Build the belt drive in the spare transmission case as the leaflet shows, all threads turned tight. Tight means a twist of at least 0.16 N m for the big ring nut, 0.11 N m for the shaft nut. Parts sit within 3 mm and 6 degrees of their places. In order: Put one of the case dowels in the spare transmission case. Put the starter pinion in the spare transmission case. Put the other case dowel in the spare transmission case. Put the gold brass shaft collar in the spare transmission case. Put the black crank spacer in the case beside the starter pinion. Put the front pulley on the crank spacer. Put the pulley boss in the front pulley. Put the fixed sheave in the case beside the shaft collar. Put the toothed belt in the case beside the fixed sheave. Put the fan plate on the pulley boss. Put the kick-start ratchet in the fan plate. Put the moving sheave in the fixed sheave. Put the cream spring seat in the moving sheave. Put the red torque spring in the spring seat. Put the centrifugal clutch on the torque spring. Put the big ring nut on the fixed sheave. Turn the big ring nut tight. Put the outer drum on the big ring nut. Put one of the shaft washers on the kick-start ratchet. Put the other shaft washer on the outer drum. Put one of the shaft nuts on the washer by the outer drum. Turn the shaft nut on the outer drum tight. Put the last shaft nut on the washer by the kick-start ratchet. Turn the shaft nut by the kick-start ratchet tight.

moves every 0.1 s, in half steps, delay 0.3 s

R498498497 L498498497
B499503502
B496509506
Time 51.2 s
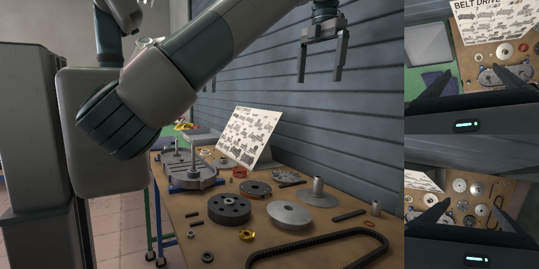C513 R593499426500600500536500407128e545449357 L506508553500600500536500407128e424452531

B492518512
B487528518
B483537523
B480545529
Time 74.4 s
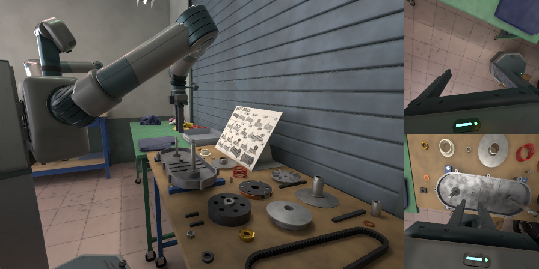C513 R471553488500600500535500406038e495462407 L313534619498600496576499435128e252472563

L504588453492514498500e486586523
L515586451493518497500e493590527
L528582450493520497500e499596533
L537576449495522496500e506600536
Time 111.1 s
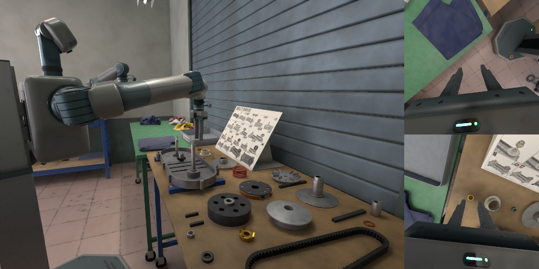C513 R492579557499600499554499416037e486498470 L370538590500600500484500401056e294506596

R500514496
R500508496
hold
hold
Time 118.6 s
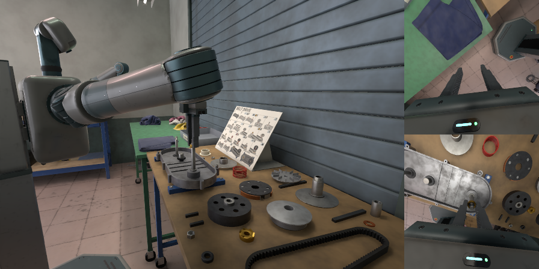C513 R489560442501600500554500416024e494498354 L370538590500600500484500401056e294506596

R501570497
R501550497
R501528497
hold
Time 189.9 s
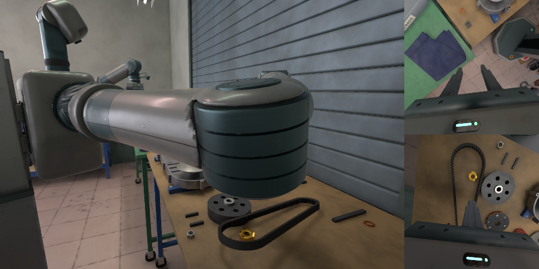C513 R540569378501600499442501582000e510516296 L401538554500600500483500401056e324506561

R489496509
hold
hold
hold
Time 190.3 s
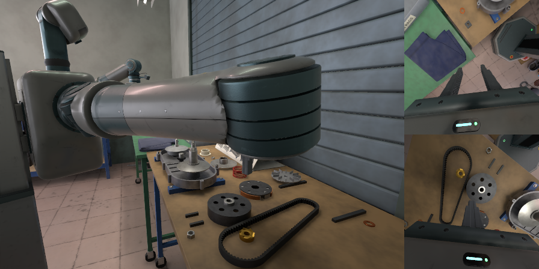C513 R531564390501600499430501571000e517510304 L401538554500600500483500401056e324506561

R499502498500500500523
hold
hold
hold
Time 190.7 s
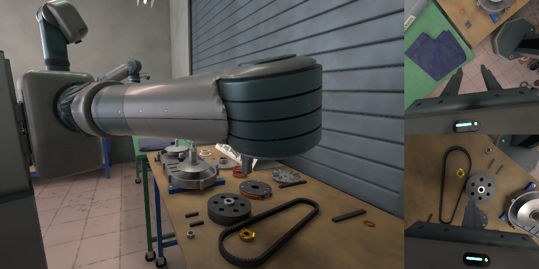C513 R531564390500600500430500571000e517510305 L401538554500600500483500401056e324506561

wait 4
R517510478500502500500
R533522459
R555534436500504500500 L500500496
R567542422502506499500
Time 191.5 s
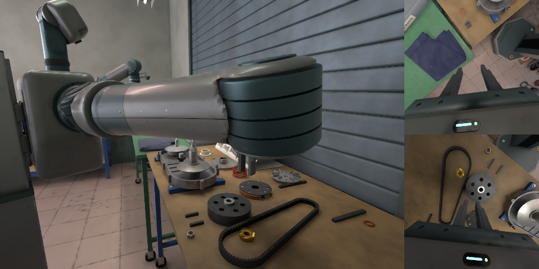C513 R531564390500600499430501571023e517510305 L401538554500600500483500401056e324506561

R575548412502508499500
R577550408500508500500
R575554412500506500500
R568558423500506500500
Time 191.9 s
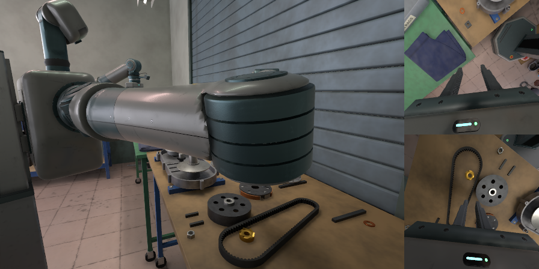C513 R538568381500600500431500573023e513514299 L401538554500600500483500401056e324506561

R545562447
R524560471
R509548488
R501534495
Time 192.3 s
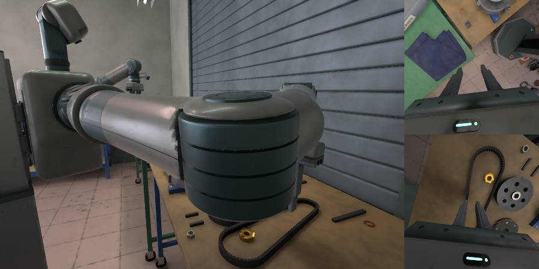C513 R551577367499600500435499576023e507519293 L401538554500600500483500401056e324506561

R501522497
R499514498
hold
hold
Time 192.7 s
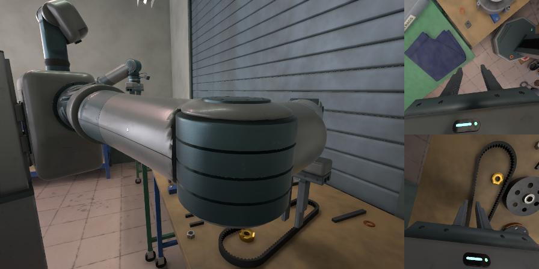C513 R554585363499600500435500576023e505520291 L401538554500600500483500401056e324506561

R501504497
hold
hold
hold
R498522497
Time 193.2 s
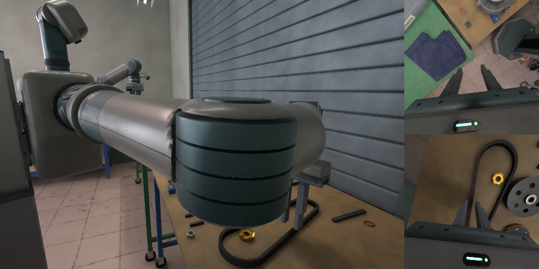C513 R554587363500600500435500576023e505520291 L401538554500600500483500401056e324506561

R498540497
R499546498
R501538497
R501526497
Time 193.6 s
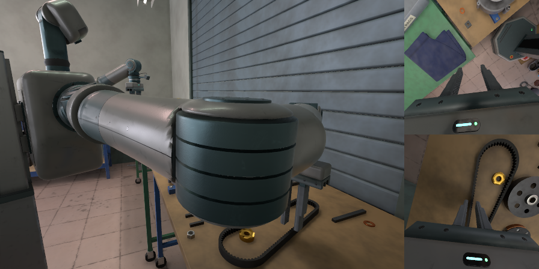C513 R554589363500600500435500576023e505520291 L401538554500600500483500401056e324506561

R501516497
hold
R499504498
hold
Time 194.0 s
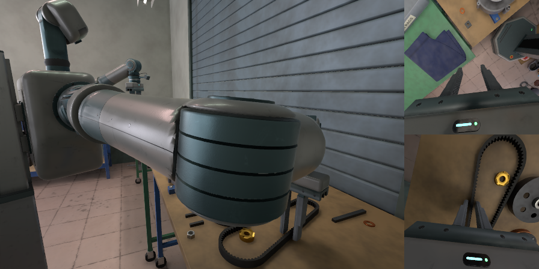C513 R554595363500600500435500576023e506520292 L401538554500600500483500401056e324506561

R499502498500500500477
hold
R501502497
hold
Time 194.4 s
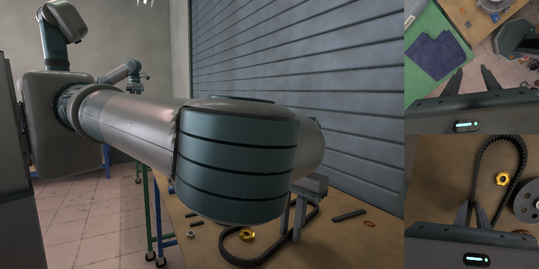C513 R554595363500600500435500576022e506520292 L401538554500600500483500401056e324506561

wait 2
R501474497
R499442498e508498509
R494406509e511496514
R486386520500498500500
R472388546500486500500
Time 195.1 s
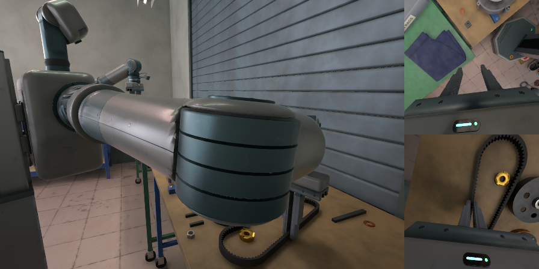C513 R554593363500600500435500576008e506520292 L401538554500600500483500401056e324506561

R456402569500472500500
R443422591500464500500
R436436602501462502500
R435444608501462502500
